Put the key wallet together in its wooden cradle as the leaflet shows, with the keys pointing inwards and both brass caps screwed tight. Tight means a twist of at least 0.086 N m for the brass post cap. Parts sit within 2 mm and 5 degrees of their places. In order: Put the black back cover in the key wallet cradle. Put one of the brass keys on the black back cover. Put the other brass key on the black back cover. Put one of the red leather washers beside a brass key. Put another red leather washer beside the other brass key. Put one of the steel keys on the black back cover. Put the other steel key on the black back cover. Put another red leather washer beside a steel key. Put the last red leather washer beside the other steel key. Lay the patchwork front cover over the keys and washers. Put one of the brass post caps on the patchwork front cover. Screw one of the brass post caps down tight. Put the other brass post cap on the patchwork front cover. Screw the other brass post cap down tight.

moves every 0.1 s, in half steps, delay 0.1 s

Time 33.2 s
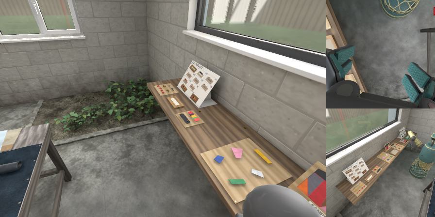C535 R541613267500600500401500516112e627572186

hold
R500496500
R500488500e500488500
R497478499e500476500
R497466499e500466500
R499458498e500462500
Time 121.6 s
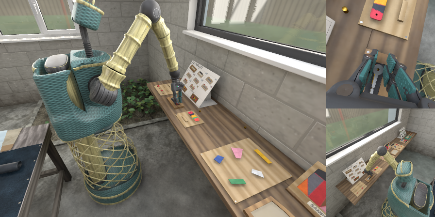C535 R533666518515591460407499464023e483509498

hold
R498502501
hold
R500502500
hold
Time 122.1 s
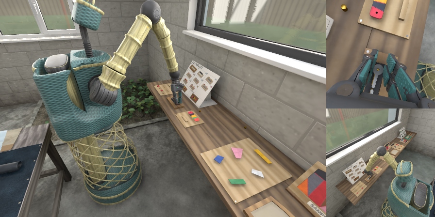C535 R533667518515591460407499464023e483510499

hold
hold
R498502501
hold
R500502500
hold
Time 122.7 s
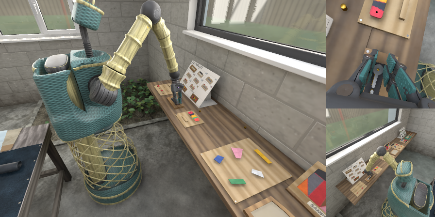C535 R533667518515591460407499464023e483510499

hold
hold
R500500500500500500510
R500500500500500500508
hold
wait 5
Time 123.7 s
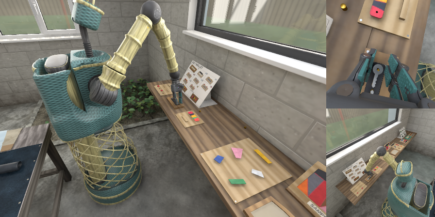C535 R533668518515591461407499464032e483510499

R498494501
R498486501
R500474500
R500462500
R497458506
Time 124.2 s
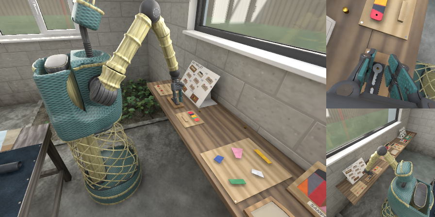C535 R533662518515591461407499464032e481507496

R487464518500498500500
R479474537500494500500
R469484556500490500500e495496498
R461490574501488502500e504504503
R457496583501488502500e495508524
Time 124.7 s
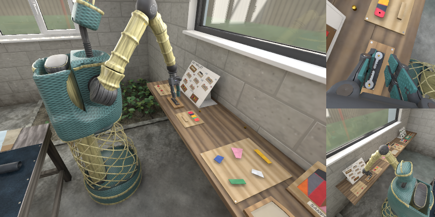C535 R527656528517591462409500458032e478504495

R451500589500486500500e486512537
R448502595500486500500e506518527
R449500593501486502500e507520526
R452500591503486501500e498520533
R450504592502486499500e512528530
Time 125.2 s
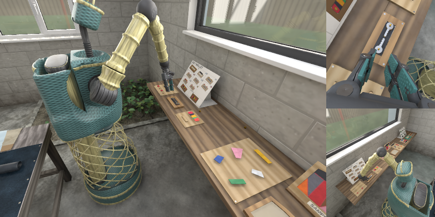C535 R515655552521591464415499447032e477508502

R449506593500486500500e511532535
R456512586501486502500e496530546
R459516575500488500500e508534539
R466518558500492500500e524536526
R478520539502494499500e514528522
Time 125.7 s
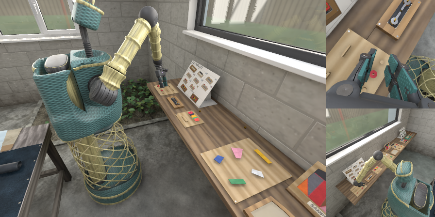C535 R502658576526591467422499437032e478516513

R489518522502496499500e503516517
R493512508e499508510
Re499502503
R502502499
hold
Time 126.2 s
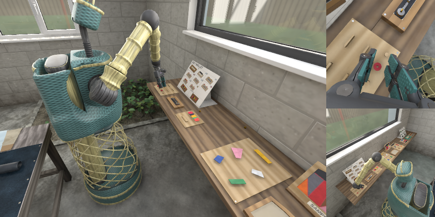C535 R500662580527591468424500435032e480521517

hold
hold
R502508499500490500500
R503520498501482502500
R501532497500486500500
R500538500500496500500
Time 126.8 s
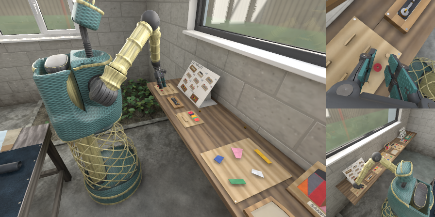C535 R500664580529591470429500430032e481522517

R498528501
R498516501
hold
hold
R500498500500500500487
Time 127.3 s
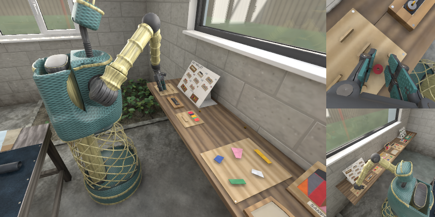C535 R500670580529591471430500429032e481525520

hold
R500500500
hold
hold
R500500500500500500496
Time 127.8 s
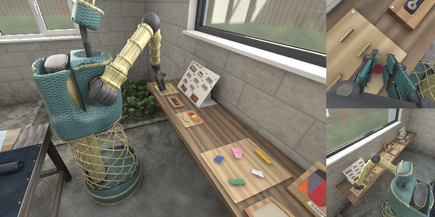C535 R500670580529591471430499429022e481525520

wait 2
R500490500
R500478500
R500464500
R501458497
R506458485500502500500
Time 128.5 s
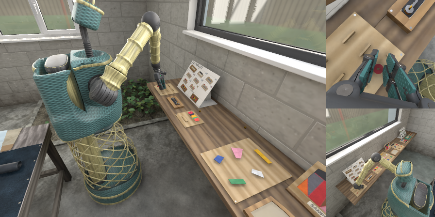C535 R500664580529591471430500429022e481521517

R514462472500506500500
R525470454500510500500
R536480437501512502500
R543490421501516502500
R547498412498518501500
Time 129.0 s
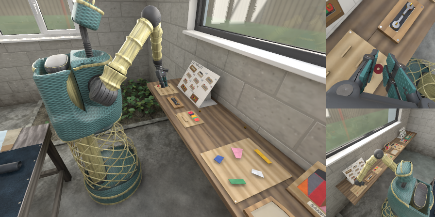C535 R505657570527591470425500433022e483515507

R550500408498518501500
R550498408500518500500
R549498407499518498500
R549498407497518499500
R549500411497520499500
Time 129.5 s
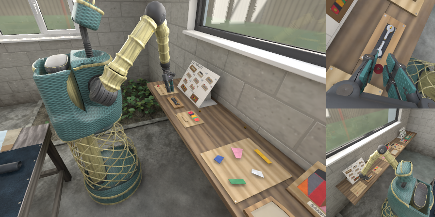C535 R520656542520592465414500449022e491510487

R547500412497518499500
R543500421497516499500
R535502432499514498500
R526508451499510498500
R517510470
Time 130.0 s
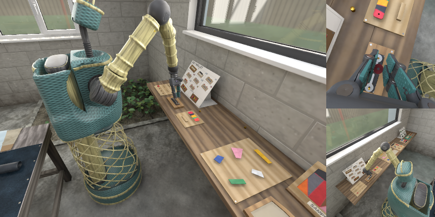C535 R531657521515591462407499463022e496508475

R508508486498502501500
R501506497
hold
hold
hold
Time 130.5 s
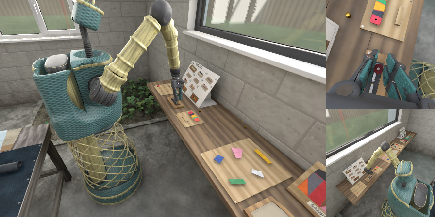C535 R533659518514591461407499464022e497509475

hold
R500510500
R500522500
R501526502
R499522503
R498516501
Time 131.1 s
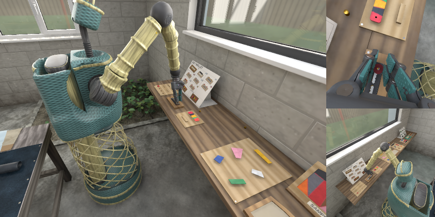C535 R533663518514591461407499464022e499512478

R500512500
R500510500
R500508500
hold
R498502501
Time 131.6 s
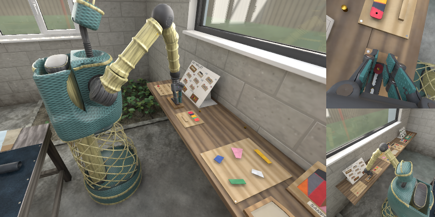C535 R533666518514591461407499464022e500513480

hold
hold
R500500500
R499502498
hold
R500502500
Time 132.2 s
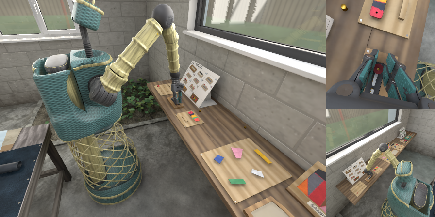C535 R533667518514591461407499464022e500513480

hold
hold
hold
R498500501499500498510
R498500501499500498509
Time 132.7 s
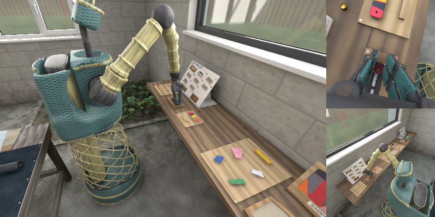C535 R533667518514591461407499464023e500514481

hold
hold
R500494500
R500484500
R500472500
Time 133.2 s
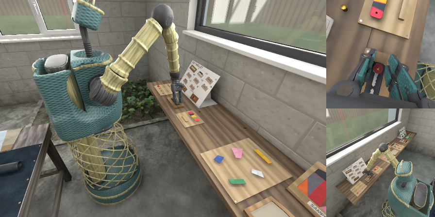C535 R533666518514591460407499464031e499513480

R500462500
R497460506501498502503
R490466519502494503500
R483474539503490505500
R473482558504486507500
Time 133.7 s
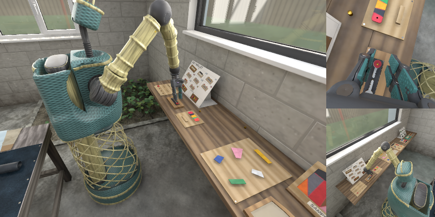C535 R531656522514592463408498460034e496509475

R466490574507482508500
R461498586508478510500
R458502592508476510500
R457502595508476510500
R455502596509476509500
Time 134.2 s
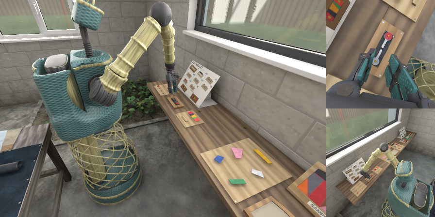C535 R520655546513595471419494442034e497512482

R456502598509476509500
R457504595509476509500
R457504595508474507500
R455502596510474506500
R456500598510474506500
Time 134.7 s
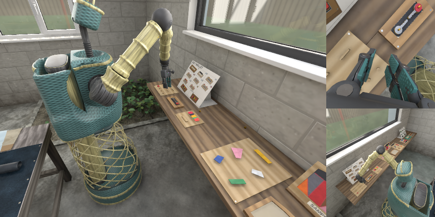C535 R510656570512597480434493426034e498518491

R455504596510474506500
R456510598510476506500
R458516592509476504500
R464520579509478504500
R471522559508484502500
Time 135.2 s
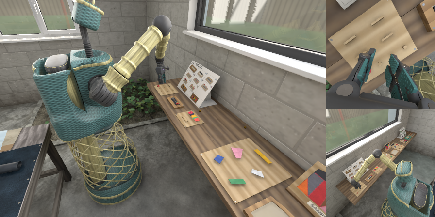C535 R498658596511599491453497412034e498527505

R480522543505490502500
R489518525503494501500
R496514509
R500508500
hold
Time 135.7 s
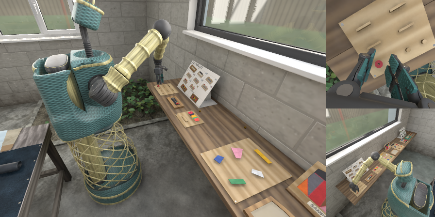C535 R494663604510599494459499409034e498533512

R500500500
hold
hold
R499504498499498498500
R499512498498496497500
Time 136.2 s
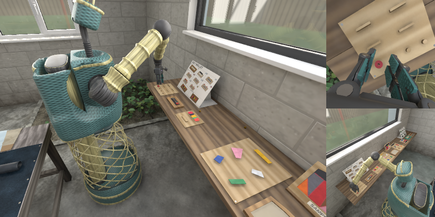C535 R494663603511599494460499408034e498533512

R500520500499496494500
R500526500499496494500
R499526498
R499526498
R500520500
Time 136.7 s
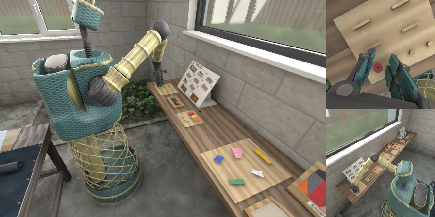C535 R494670603514599494462500407034e496535516

R500512500
hold
hold
R500500500500500500484
hold
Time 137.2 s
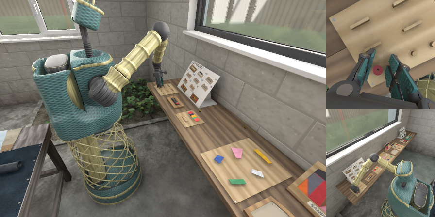C535 R494672603515599494462500407034e496536517

hold
hold
hold
R500498500500500500494
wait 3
R500490500
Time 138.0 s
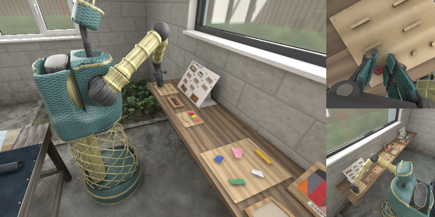C535 R494671603514599494462500407023e496536517

R500478500
R500466500
R501458497
R507456484496506497500e489470481
R517460465492514498500e487468480
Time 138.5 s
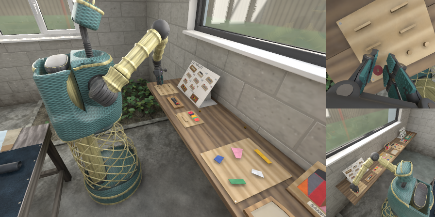C535 R495664603515599493462500408023e495531513

R527466442485522494500e486468478
R538476420479530491500e485470481
R548486402476536486500
R553494393474540482500
R552496388473542481500
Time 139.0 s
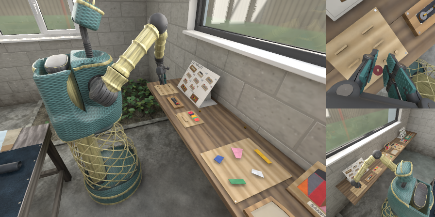C535 R504657582519595474439490422023e491522508

R554496387471542477500
R554496387472540474500
R553496393473538472500
R545498404477532471500
R538504420481526474500
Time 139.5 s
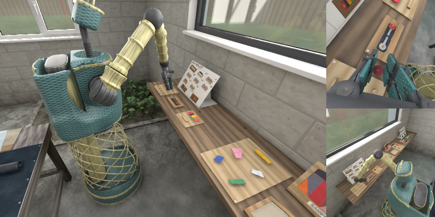C535 R518656552523580444412492452023e483518510

R529506441485518481500
R520510462489512488500
R510510481
R503506496
R500502500
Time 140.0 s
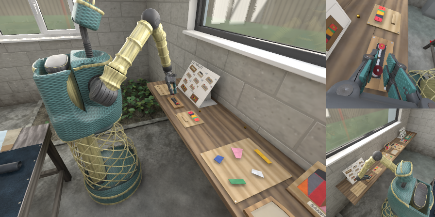C535 R524658541524571434407499464023e481520514

hold
hold
R500512500
R499522498
R500524500
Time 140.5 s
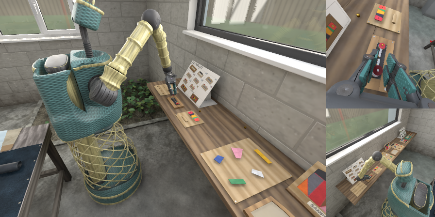C535 R524660540524571434407499464023e482521515

R500520500
R500516500
R500512500
R500510500e509506500
R498508501e517506493
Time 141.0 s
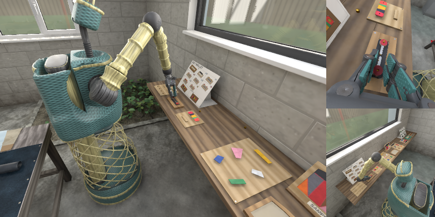C535 R524665541525571434407499464023e484524517

R497506499e523506487
Re522506486
R502500499
hold
R498502501
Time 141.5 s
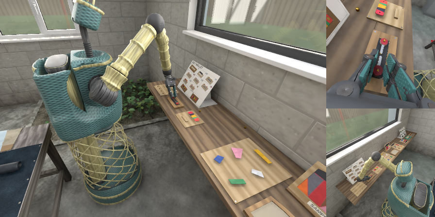C535 R524665540524571434407499464023e488525514

R498502501
hold
R500502500
hold
hold
hold
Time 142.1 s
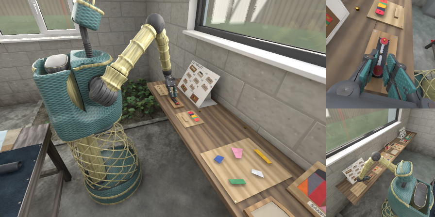C535 R524666541525571434407499464023e488525515

R500498500502500499510
R500498500502500499508
hold
hold
R500496500
R500486500
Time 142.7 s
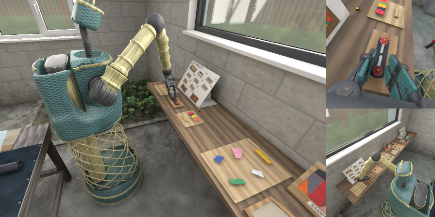C535 R524666541525572435407500464031e488525514

R500472500
R500462500
R502460492501500502515
R510464481505500502500
R523472462512500505500
